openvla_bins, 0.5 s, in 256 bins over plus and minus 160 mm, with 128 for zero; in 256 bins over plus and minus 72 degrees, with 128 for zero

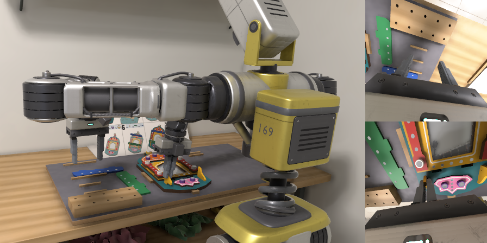R -48 172 1137, -18 97 18, 85 6 53, 5. L -278 105 1017, -7 97 24, -83 7 -55, 64. Base. Camera 509, 7 -97 -25

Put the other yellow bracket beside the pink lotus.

130 129 129 128 129 127 0 128 128 128 128 128 128 148 128 128 128
